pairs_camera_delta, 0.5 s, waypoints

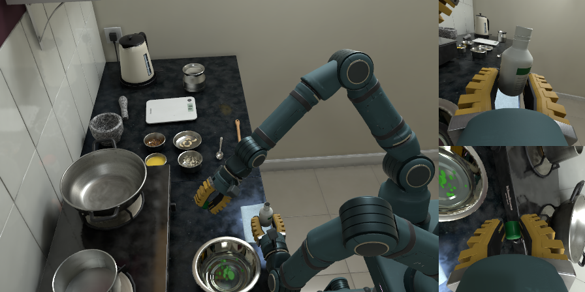R -37 164 1112, -62 75 22, -75 -49 -45, 22. L 134 218 1152, -17 -66 73, 99 -13 11, 35. Camera 1073, -2 -74 -67

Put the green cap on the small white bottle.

R: position x=+24 y=-23 z=-22 rotation rx=+16.8 ry=-12.3 rz=-4.3 grip=-6 | L: position x=+0 y=+0 z=+0 rotation rx=+0.0 ry=+0.0 rz=+0.0 grip=-32
